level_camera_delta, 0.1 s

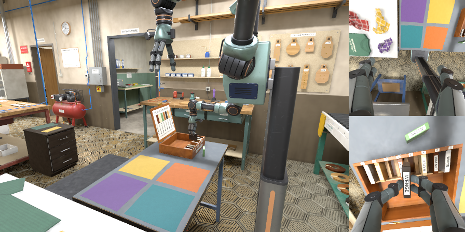R 148 509 1477, 0 100 1, -53 0 -85, 10, tips 0 -14 145, 12 14 146, -12 13 147. L -36 -4 750, 0 100 0, 44 0 90, 126, tips 0 75 145, 12 -74 147, -12 -74 147. Base. Camera 1458, 0 24 97, 100 0 0

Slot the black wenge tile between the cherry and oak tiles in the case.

R518501531500493501490t500517493i500488495m500486494 L500500500500500500500 B500500500
